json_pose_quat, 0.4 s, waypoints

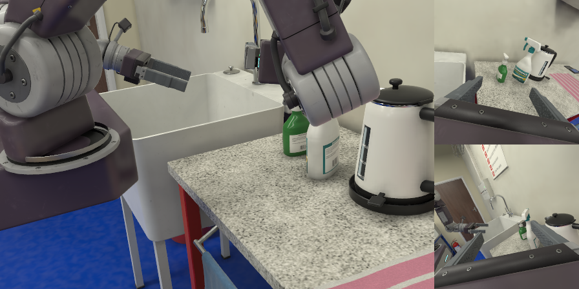R 394 -209 350, 43 89 -11, 88 -45 -14, 110. L 393 278 218, 82 -41 -40, -43 -90 4, 110. Camera 30 -773 488, 36 86 -37, 91 -41 -8
{"right": {"position": [0.394, -0.209, 0.350], "rotation": [0.393, -0.657, -0.350, -0.540], "gripper": 0.110}, "left": {"position": [0.393, 0.278, 0.218], "rotation": [0.136, 0.818, -0.173, 0.531], "gripper": 0.110}}

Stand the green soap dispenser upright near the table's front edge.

{"right": {"position": [0.395, -0.209, 0.350], "rotation": [0.394, -0.656, -0.350, -0.540]}, "left": {"position": [0.477, 0.230, 0.180], "rotation": [0.102, 0.871, -0.149, 0.457], "gripper": 0.105}}
